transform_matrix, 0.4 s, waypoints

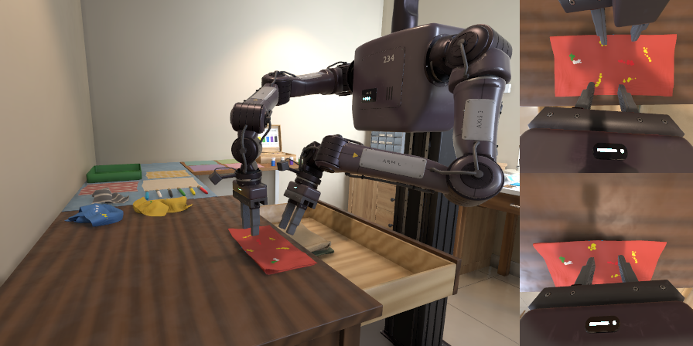R 537 -7 179, -5 -3 -100, 8 -100 2, 43. L 441 16 174, 44 2 -90, -10 -99 -7, 43. Base. Camera 801 671 451, -39 -91 -17, -92 39 0
right matrix: 0.996 0.081 -0.047 0.537 0.080 -0.996 -0.025 -0.007 -0.049 0.021 -0.999 0.179; gripper: 0.043
left matrix: 0.891 -0.099 0.444 0.441 -0.118 -0.993 0.015 0.016 0.439 -0.066 -0.896 0.174; gripper: 0.043
base: 0.000 0.000 0.000

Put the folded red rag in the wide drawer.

right matrix: 0.996 -0.006 -0.086 0.547 -0.005 -1.000 0.003 0.006 -0.086 -0.002 -0.996 0.169; gripper: 0.045
left matrix: 0.900 -0.008 0.436 0.443 -0.011 -1.000 0.003 0.005 0.436 -0.007 -0.900 0.168
